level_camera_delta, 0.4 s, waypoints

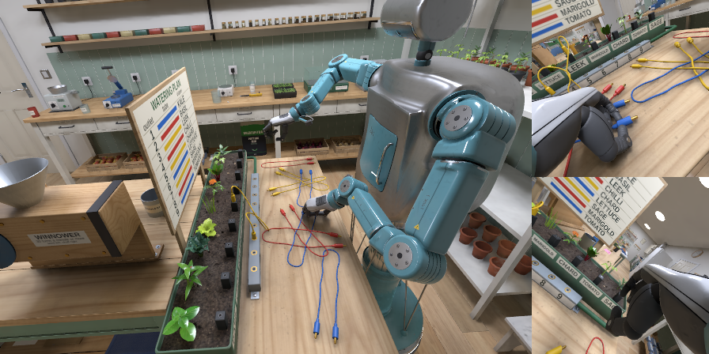R -2 477 1050, -36 93 -1, -93 -36 -3, 12, tips 17 28 106, 18 66 108, 6 44 74. L 147 654 731, 5 95 32, 99 -1 -12, 1, tips 18 -35 106, 19 -58 108, 6 -43 69. Base. Camera 652, -4 54 84, 100 7 0

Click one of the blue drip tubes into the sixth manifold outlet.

R500500500500500500501t500499501i500500500m500500500 L486443502512516523499t501490495i502511494m500500496 B500500500
